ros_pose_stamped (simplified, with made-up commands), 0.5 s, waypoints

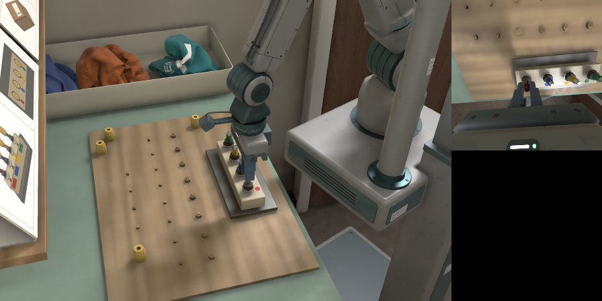R 124 366 105, -1 -1 -100, 93 -36 0, 12. Base. Camera -543 916 867, 63 -46 -63, -59 -81 0
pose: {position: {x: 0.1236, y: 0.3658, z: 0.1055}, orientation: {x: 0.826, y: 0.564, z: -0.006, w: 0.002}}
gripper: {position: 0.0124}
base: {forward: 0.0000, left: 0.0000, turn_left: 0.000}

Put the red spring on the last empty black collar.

pose: {position: {x: 0.1234, y: 0.3664, z: 0.0858}, orientation: {x: 0.826, y: 0.564, z: -0.005, w: 0.002}}
gripper: {position: 0.0073}
base: {forward: 0.0001, left: 0.0000, turn_left: 0.000}
